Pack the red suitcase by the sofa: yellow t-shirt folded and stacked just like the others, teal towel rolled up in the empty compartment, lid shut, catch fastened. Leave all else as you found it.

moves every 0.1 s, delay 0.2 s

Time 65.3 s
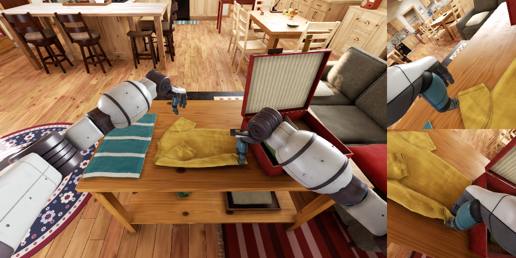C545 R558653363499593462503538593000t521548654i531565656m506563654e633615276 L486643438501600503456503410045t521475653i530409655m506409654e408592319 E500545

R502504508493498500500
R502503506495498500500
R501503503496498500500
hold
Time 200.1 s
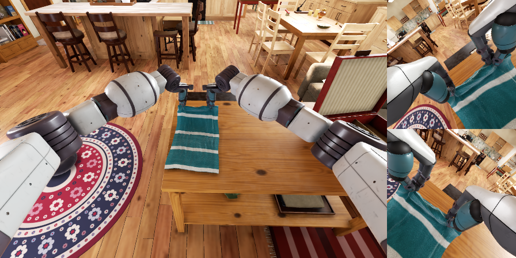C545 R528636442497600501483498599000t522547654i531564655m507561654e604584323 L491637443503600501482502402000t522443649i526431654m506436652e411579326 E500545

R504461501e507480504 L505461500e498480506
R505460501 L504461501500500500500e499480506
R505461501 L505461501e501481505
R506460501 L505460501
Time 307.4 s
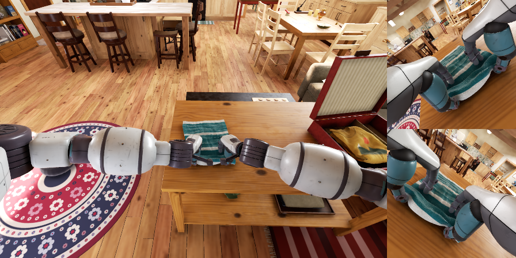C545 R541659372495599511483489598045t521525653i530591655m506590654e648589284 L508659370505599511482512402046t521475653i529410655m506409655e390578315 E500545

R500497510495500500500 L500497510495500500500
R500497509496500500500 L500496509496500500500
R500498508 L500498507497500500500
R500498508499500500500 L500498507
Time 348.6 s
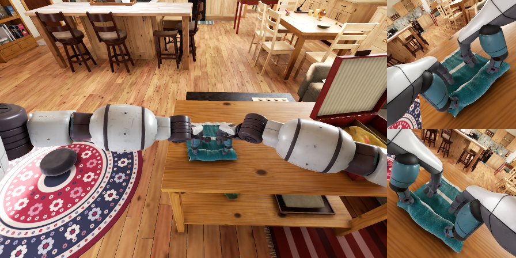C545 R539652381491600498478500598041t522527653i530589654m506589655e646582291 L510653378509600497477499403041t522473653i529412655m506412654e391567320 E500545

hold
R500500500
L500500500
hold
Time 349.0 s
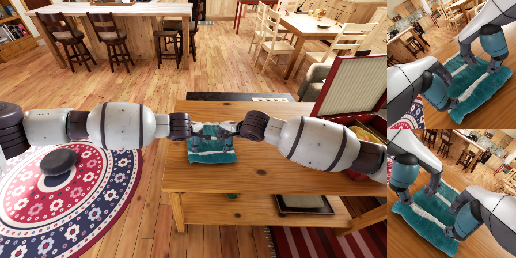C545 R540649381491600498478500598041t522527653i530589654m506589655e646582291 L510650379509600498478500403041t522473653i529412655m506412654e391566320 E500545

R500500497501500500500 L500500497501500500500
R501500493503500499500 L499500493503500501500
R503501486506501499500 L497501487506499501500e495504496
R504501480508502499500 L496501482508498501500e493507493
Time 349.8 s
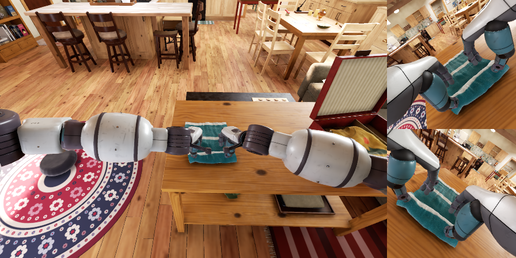C545 R541649372493599511481488597041t522528653i530589654m506589655e650584285 L508650371507599511480512403041t522473653i529412655m506412654e388569317 E500545

R506503469513502498500 L494503471513497502500e497519490
R506504469513502497500 L494504471513498503500e499520491
R506504471512502497500 L494504473512498503500e500519492
R505504474510502498500 L495504476511498502500e501518493
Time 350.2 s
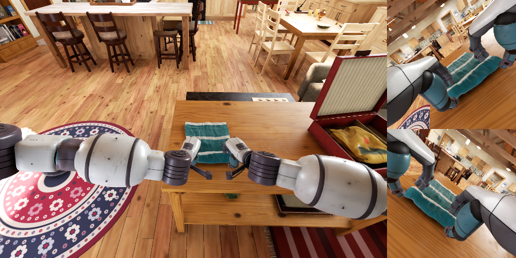C545 R544650360497595531483469593041t522528653i530589654m506589655e656588271 L505651359504595531482531407041t522473653i529412655m506412654e385578312 E500545

R504503480508502499500 L496503481509498501500e502514495
R503503485506502499500 L498502487506499501500
R502502492504501499500 L499502493503499501500
R501501497 L499501497
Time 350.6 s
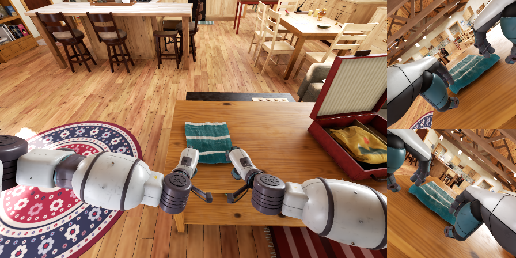C545 R546651351500591543485458589041t522528653i530589654m506589655e658591264 L503652351501590543484542411041t522473653i529412655m506412654e386584310 E500545

hold
R500500500
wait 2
Lt519494501i501487501m500494502
Lt550469491i503457496m499472504
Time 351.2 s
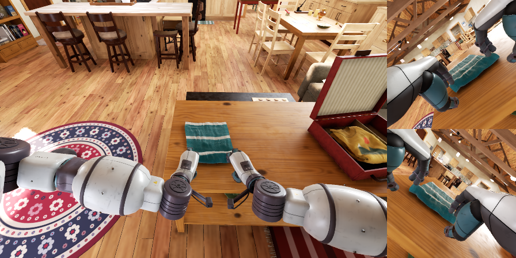C545 R547651350500590544485457589041t522528653i530589654m506589655e658592263 L503652350501590543484543411041t522473653i529412655m506412654e386584309 E500545

Lt563444472i506427478m499431495
Lt546425452i507430468m500413475
Lt504424444i505455470m501432469
Lt482449462
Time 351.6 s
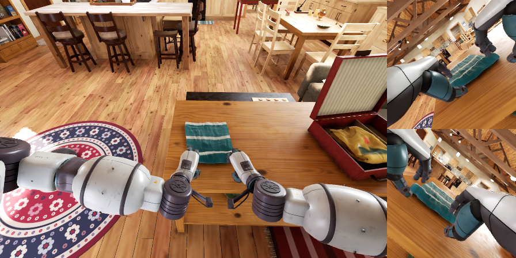C545 R547651351500590544485457589041t522528653i530589654m506589655e658592263 L503652351500590543484543411052t569447646i532370651m505381659e386584309 E500545

Lt483477483i501493492m501489489
Lt491494498m500495495
hold
Rt518506501i501514501m500506502
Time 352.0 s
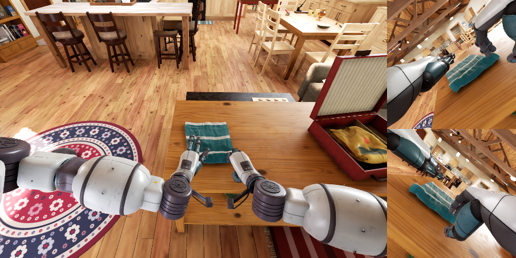C545 R547651351500590544485457589041t522528653i530589654m506589655e658592263 L503652351501590543484543411034t575373592i537325621m506313629e386584309 E500545

Rt549531491i503546495m499527504
Rt563556473i506573478m499568495
Rt547574453i506565471m500583478
Rt504576444i504537477m501568470
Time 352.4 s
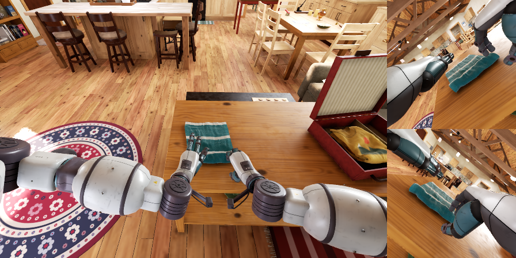C545 R547651351500590544485457589049t555543651i532618654m506606658e658592263 L503652351500590543484543411036t573372592i537323620m506310626e386584309 E500545

Rt483551462i502515488m501530480
Rt483524482i501510490m501512488
Rt491506497m500507493
Rm500506494
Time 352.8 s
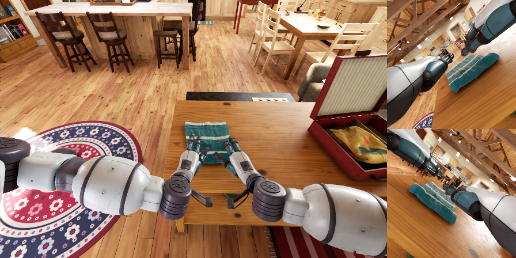C545 R547651351500590544485457589032t577625593i537671626m506683632e658592263 L503652351500590543484543411036t573372592i537323620m506310626e386584309 E500545

R499502499 L501502499
R498504498500500501500i500501499 L502504498501500499500
R497507496500500502500 L503506496501500498500
R496508495501500503500 L504508495501500497500
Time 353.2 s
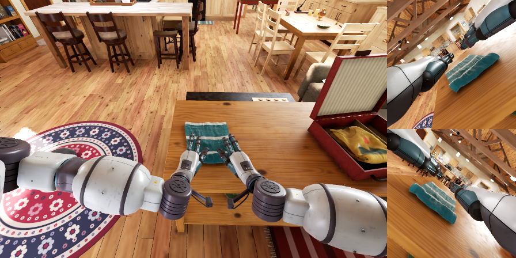C545 R546651350500590544485457589035t573628592i537677620m506689626e658592263 L503652350501590543484543411036t573372592i537323620m506310626e386585309 E500545

R495510494501500504500 L505510494500500496500
R495511493501500505500 L505512494500500496500
R495511494500500505500e499503496 L505512494501501496500
R495512494500499504500e499503497 L505513494501501495500
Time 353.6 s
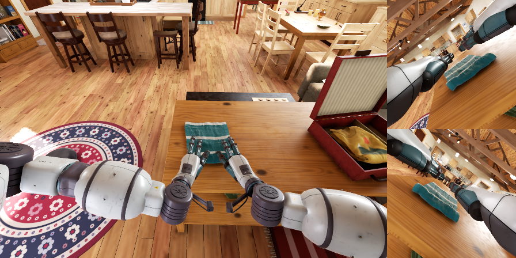C545 R545655348496589545487455588035t573628592i537677619m506689626e657595261 L505656348504590544486544411036t573372592i537323620m506310626e387589307 E500545

R495513495501499504500e499505496 L504512495501500495500
R496515495501500505500e499507494 L503514495500500495500e501509496
R496513497501500505500 L503513496501500495500
R497513497501500505500 L503513497501501495500
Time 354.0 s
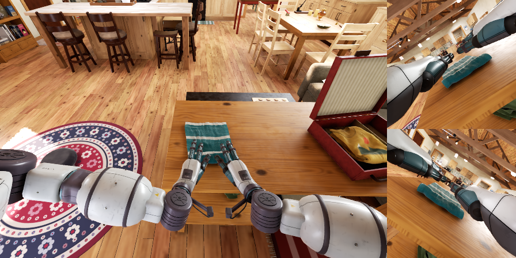C545 R543659346491589545489454588035t573628592i537677619m506689626e657596260 L507660346510589545488546412036t573372592i537323620m506310626e387592305 E500545

R497514497501500505500 L503515497501500495500
R498514498501500505500 L502514498501500495500
R498515498500500505500 L501515499501500495500e500507494
R499515499500499505500 L500515499500501495500e499505495
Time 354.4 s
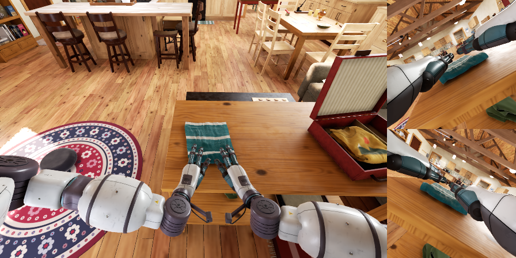C545 R541665345484587546493452587035t573628592i537677619m506689626e656599257 L509666345516587546492548413036t573372592i537323620m506310626e387597302 E500545

R500515499501499504500 L500515500500501496500
R501515500501500503500 L500515500500500497500
R501514501 L500514501
R500514501500500501500 L500514501
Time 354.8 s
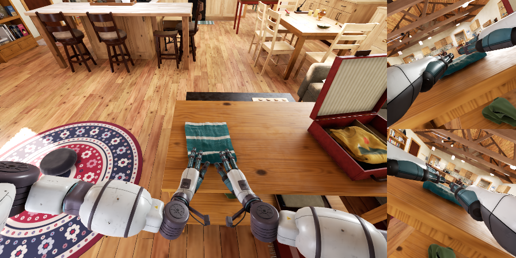C545 R540671345479586547495451587035t573628592i537677619m506689626e655602254 L509672345522586546494549413036t573372592i537323620m506310626e386600300 E500545

R500513504 L500513504e504503500
R499510507 L500510507e504501502
R500507510 L500507510e503499503
R500504512 L500504512e501498503
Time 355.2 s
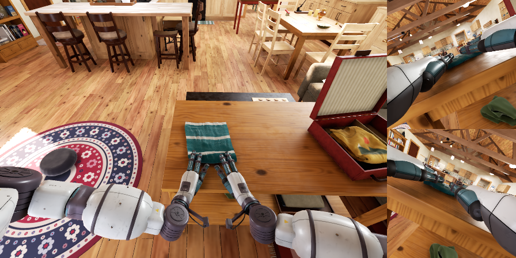C545 R540676346477585547496451587035t573628592i537677619m506689626e654604254 L509678346522585547495549413036t573372592i537323620m506310626e388602300 E500545

R500500514 L500500514e501496504
R499500515 L499500515e501496504
R499500514 L499500514e501496504
R499500514 L499500515e501496504
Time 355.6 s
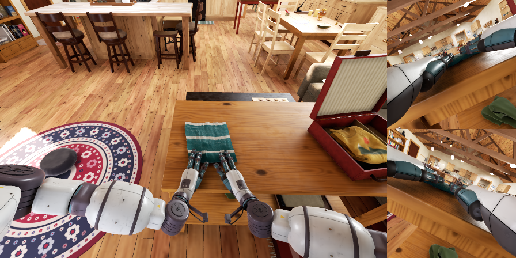C545 R540678351478585547496451587035t573628592i537677619m506689626e652605257 L509679351522585547495549413036t573372592i537323620m506310626e388601301 E500545

R500500514 L500499514e501496504
R500500514 L500500514e501497503
R500500513 L499500513e501497503
R500500511 L499500511e501497503
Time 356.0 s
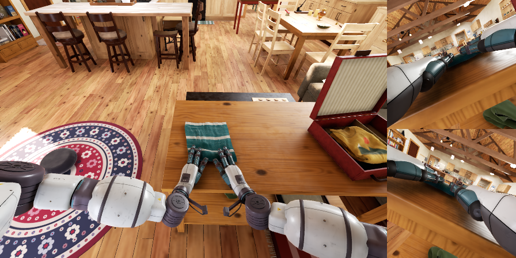C545 R540678356478585547495451587035t573628592i537677619m506689626e651606260 L509679356523586547495549413036t573372592i537323620m506310626e389599302 E500545

R499500508 L500500507e501498502
R499499505 L500500505e500499501
R499500503 Le500499500
R500500501 L499500501
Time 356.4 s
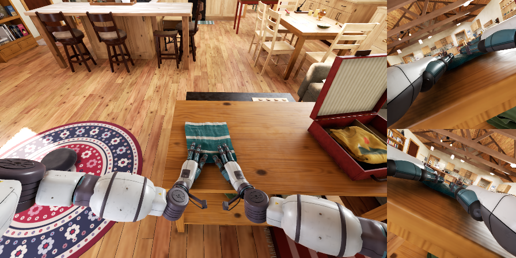C545 R540678360478585547496451587035t573628592i537677619m506689626e650606261 L509679360523586547495549413036t573372592i537323620m506310626e389598303 E500545

hold
hold
hold
R500502501 L500502501
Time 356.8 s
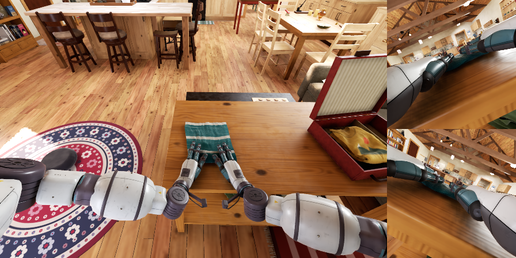C545 R540678361478585547496451587035t573628592i537677619m506689626e650606262 L508679361523586547495549413036t573372592i537323620m506310626e389598303 E500545

R500503502 L500503502
R500503504 L500503504
R500502507e499499506 L500502506
R500501509 L500501509
R500501510 L500500510
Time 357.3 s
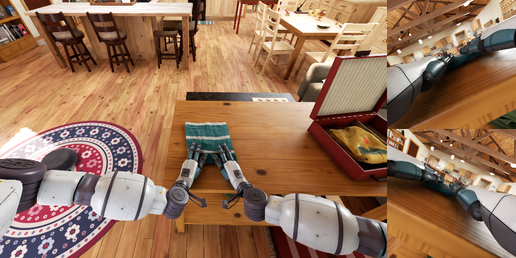C545 R540679362477585547495451587035t573628592i537677619m506689626e649606262 L508680362522586547495549413036t573372592i537323620m506310626e390599303 E500545

R500500510 L500499511e502496504
R500500510 L500500510e502496504
R500500510 L499500511e502497504
R500500510 L499500510e501498503
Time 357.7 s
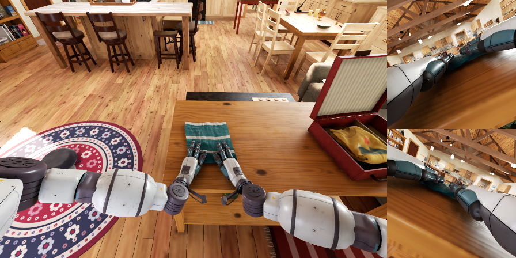C545 R539679365477585547495451587035t573628592i537677619m506689626e648606264 L508680365522586547495549413036t573372592i537323620m506310626e390598304 E500545

R500500511 L500500511e501498503
R500499511 L500499511e502497502
R500500510 L500500510e502498502
R499500508 L500499507e501498502
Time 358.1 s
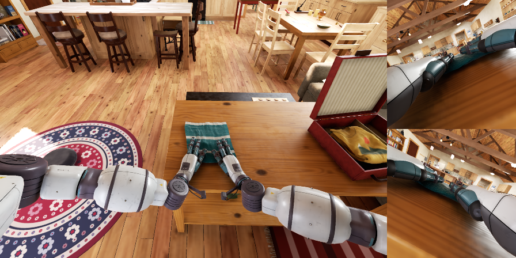C545 R539679370477585547495451587035t573628592i537677619m506689626e647606267 L508680370522586547495549413036t573372592i537323620m506310626e391596306 E500545

R499501505 L500501505e501499501
R500499504 L500499504e500499501
Le500499500
L500501500
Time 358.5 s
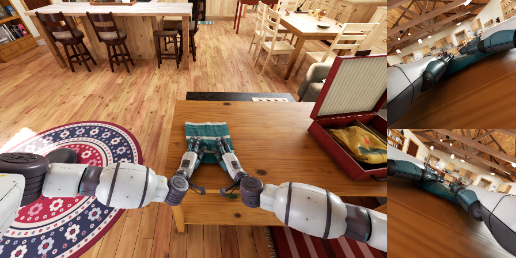C545 R539679373477585547496451587035t573628592i537677619m506689626e646607268 L508680373522586547495549413036t573372592i537323620m506310626e392596307 E500545

R500500500
hold
hold
hold
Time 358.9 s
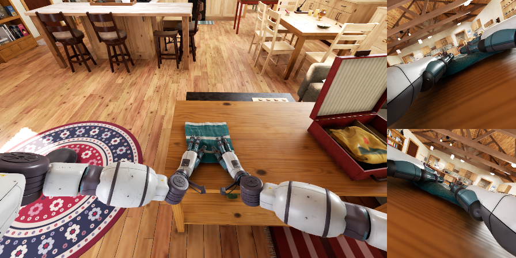C545 R539679373478585547496451587035t573628592i537677619m506689626e646607268 L508680374522586547495549413036t573372592i537323620m506310626e392596307 E500545

hold
R500499498 L500499498
R500498495 L500498495
R500496491 L500497491
R500495488 L500496488
R500495486 L501495486e496500498
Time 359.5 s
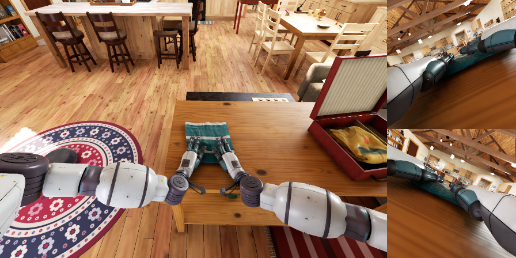C545 R539679372478585547496451587035t573628592i537677619m506689626e647606267 L508680372522586547495549413036t573372592i537323620m506310626e391596306 E500545

R500496485 L500496485e497500498
R500498484 L500498484e497501498
R501498484 L500498484e497502496
R501499483 L501499483e497503496
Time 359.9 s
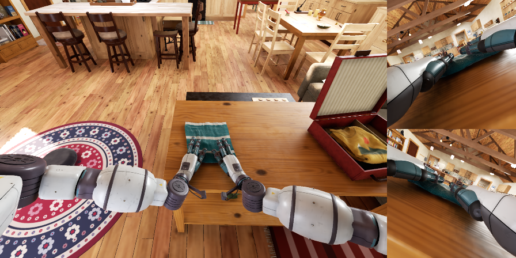C545 R539677366477585547496451587035t573628592i537677619m506689626e649606264 L508678367523585547495549413036t573372592i537323620m506310626e389597305 E500545

R501498484 L501498483e498503496
R500500483 L501500483e498504496
R500500483 L501500484e498504496
R501499484 L502500484e499504496
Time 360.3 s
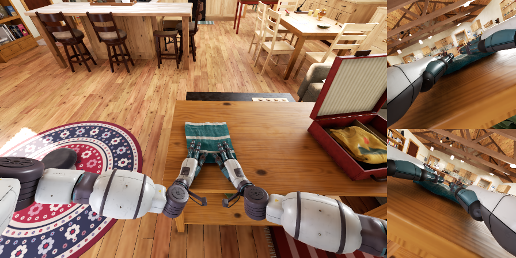C545 R540676360478585547496451587035t573628592i537677619m506689626e651605261 L508677360522585547495549413036t573372592i537323620m506310626e388598303 E500545

R501499484 L501500483e499504496
R501499483 L501499483e499503496
R500501482 L501500483e498504496
R500499483 L501499484e499504496
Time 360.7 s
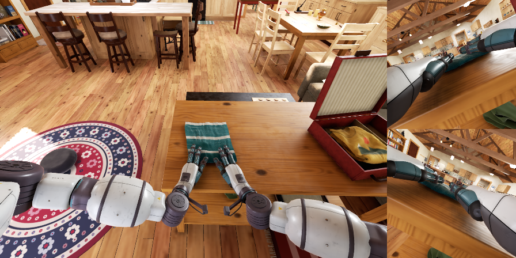C545 R540676353478585547496451587035t573628592i537677619m506689626e653604258 L509677353523585547495549413036t573372592i537323620m506310626e388600301 E500545

R500500484 L501500483e499505496
R501500484 L500500484e499504496
R500502484 L500502484e499505496
R500505487 L500505487e500506496
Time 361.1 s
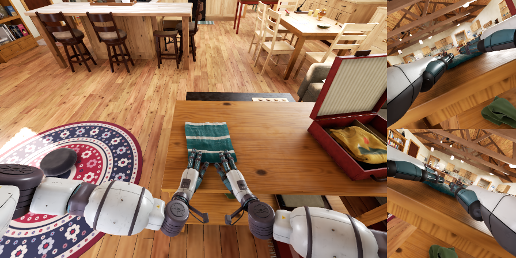C545 R540676347478585547496451587035t573628592i537677619m506689626e654604254 L509677347523585547495549413036t573372592i537323620m506310626e387601300 E500545

R499509491 L500509491e501506496
R500509500 L500510500e502504499
R500506509 L500507509e502500502
R500504515 L500504515e501497504
